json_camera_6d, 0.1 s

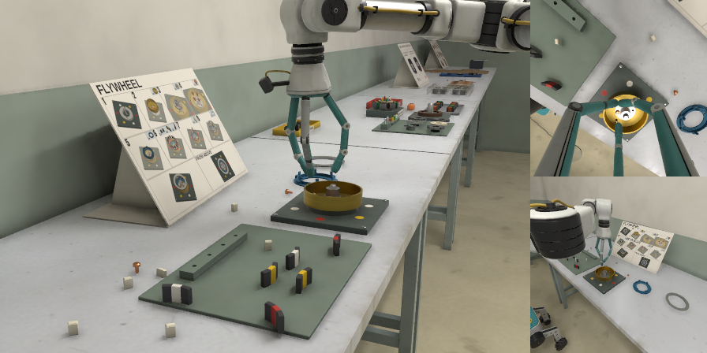R 89 -13 1048, 6 96 28, 26 -29 92, 26, tips 0 -7 200, 5 3 200, -40 23 200. Base. Camera 356, 0 -96 -26
{"arm": {"position": [0.089, -0.013, 1.048], "rotation": [-0.965, -0.020, 0.262, 0.256, -0.286, 0.923], "gripper": 0.026, "thumb": [0.000, -0.007, 0.200], "index": [0.005, 0.003, 0.200], "middle": [-0.040, 0.023, 0.200]}, "base": [0.000, 0.000, 0.000]}

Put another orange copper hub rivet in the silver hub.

{"arm": {"position": [0.068, -0.007, 1.030], "rotation": [-0.998, 0.036, 0.055, 0.041, -0.301, 0.953], "gripper": 0.025, "thumb": [0.000, -0.007, 0.200], "index": [0.004, 0.001, 0.200], "middle": [-0.040, 0.023, 0.200]}, "base": [0.000, 0.000, 0.000]}
